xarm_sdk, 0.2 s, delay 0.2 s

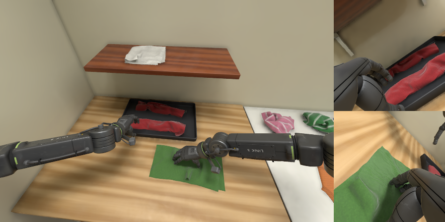R 424 -50 860, 0 3 -100, 10 99 3, 81, tips 13 -14 102, 18 89 104, 3 94 105, -11 90 102, -24 87 86. L 514 185 972, 33 -18 -93, -94 1 -34, 46, tips 13 -10 104, 18 -69 105, 3 -69 105, -11 -69 102, -23 -71 92. Base. Head 6 45. Camera 134 9 1471, 71 7 -70, 10 -100 0
right.set_servo_cartesian([423.8, -49.9, 860.0, 178.5, 0.0, 174.4])
right.set_gripper_position(850)
right.move_thumb(13.0, -13.5, 101.7)
right.move_index(17.7, 89.1, 104.2)
right.move_middle(3.0, 94.4, 104.6)
right.move_ring(-10.8, 90.1, 102.3)
right.move_little(-23.6, 86.9, 86.3)
left.set_servo_cartesian([514.3, 185.3, 971.9, -159.8, -9.6, -93.8])
left.set_gripper_position(481)
left.move_thumb(12.6, -10.4, 104.3)
left.move_index(17.6, -68.7, 105.2)
left.move_middle(3.3, -68.6, 105.1)
left.move_ring(-10.6, -69.1, 102.5)
left.move_little(-22.9, -70.8, 92.0)
base.move(0.0, 0.0, 0.0)
head.move(5.6, 44.6)

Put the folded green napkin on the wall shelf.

right.set_servo_cartesian([423.2, -50.6, 856.5, 178.5, -0.1, 174.3])
right.set_gripper_position(783)
right.move_thumb(13.9, -5.6, 103.8)
right.move_index(17.7, 89.7, 104.4)
right.move_middle(3.7, 86.7, 105.5)
right.move_ring(-10.7, 89.4, 102.3)
right.move_little(-23.6, 87.6, 85.6)
left.set_servo_cartesian([514.6, 185.3, 971.7, -159.8, -9.6, -93.8])
left.set_gripper_position(486)
left.move_thumb(12.7, -10.2, 104.3)
left.move_index(17.6, -68.9, 105.2)
left.move_middle(3.3, -69.0, 105.1)
left.move_ring(-10.5, -69.3, 102.5)
base.move(-0.1, 0.0, 0.0)
head.move(5.6, 44.8)
